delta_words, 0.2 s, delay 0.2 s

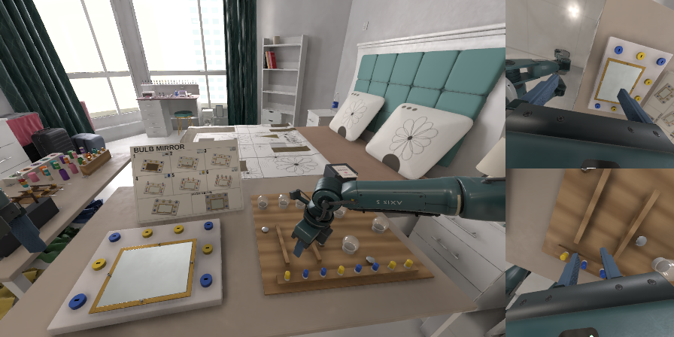R 142 463 368, -13 99 10, 71 2 70, 38. L -350 266 155, 0 100 1, -18 -1 98, 110. Base. Head -6 29. Camera 1352, 0 49 87, 100 0 0

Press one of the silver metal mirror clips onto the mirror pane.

R right 102 away 4 cw 18 tipright 1 L away 1 tipaway 0 B500500500
